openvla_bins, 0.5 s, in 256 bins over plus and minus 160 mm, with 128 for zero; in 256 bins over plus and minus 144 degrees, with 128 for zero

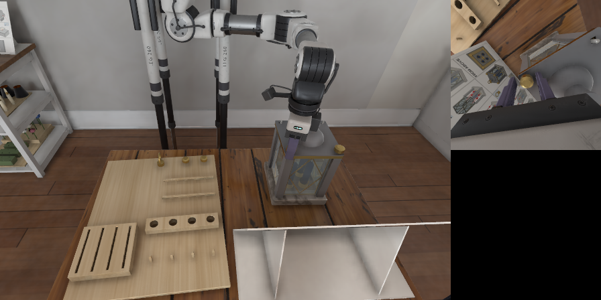R 170 -3 644, -3 74 67, 31 -63 71, 40. Base. Camera 646, 3 -74 -67

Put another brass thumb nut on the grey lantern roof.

120 103 114 128 128 128 99 128 128 128
